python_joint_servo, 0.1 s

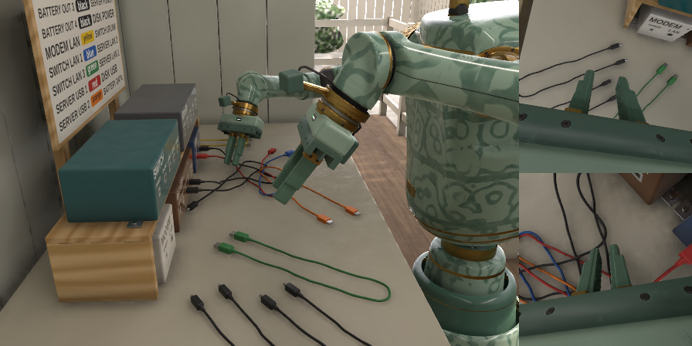R joints 64 44 -55 95 -124 77 135, 581 -161 866, 27 52 -81, 89 -46 -1, 13. L joints 22 96 1 127 104 -82 64, 475 404 1042, 57 1 -82, 1 -100 -1, 30. Torso joints 257. Base. Camera 508 1023 1324, 0 -92 -39, -100 1 -2
right.servo_j([1.113, 0.761, -0.953, 1.664, -2.161, 1.352, 2.361])
right.gripper.move(0.013)
left.servo_j([0.389, 1.682, 0.024, 2.217, 1.811, -1.424, 1.111])
left.gripper.move(0.030)
torso.move(0.257)
base.move(0.000, 0.000, 0.000)

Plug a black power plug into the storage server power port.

right.servo_j([1.079, 0.755, -0.958, 1.673, -2.208, 1.318, 2.421])
